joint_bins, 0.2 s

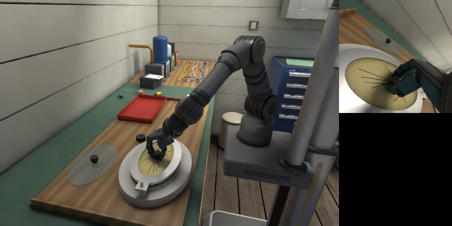R joints -47 24 11 97 -48 61 105, 399 319 73, 0 1 -100, 92 -40 0, 18, tips 13 24 104, 18 54 105, 3 55 105. Torso joints 526. Base. Camera 214 905 516, 22 -88 -42, -97 -25 1

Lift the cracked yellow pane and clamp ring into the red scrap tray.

128 128 128 128 128 128 128 8 128 130 128 128 126 128 128 125 128 128 128 128 128
